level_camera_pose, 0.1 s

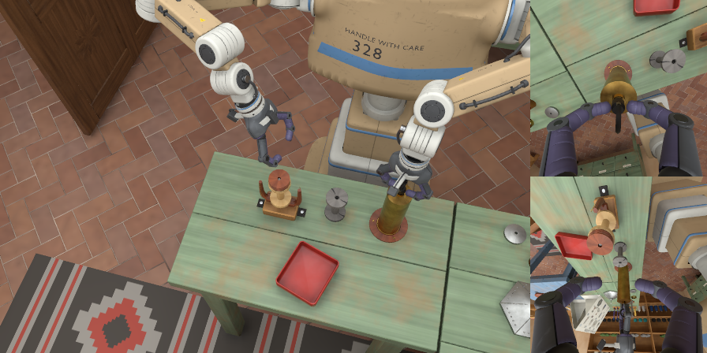R -17 1041 616, 43 88 -21, 43 0 90, 43, tips 0 -30 130, 0 29 131. L 245 1087 526, 0 100 0, -83 0 56, 20, tips 0 19 130, 0 -18 131. Base. Camera 1292, -5 88 47, 100 6 0
R496760404543588479543500590043t500500500i500500500 L561772381500600500417500556020t500500500i500500500 B500500500

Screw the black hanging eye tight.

L561772381500600500400500509020
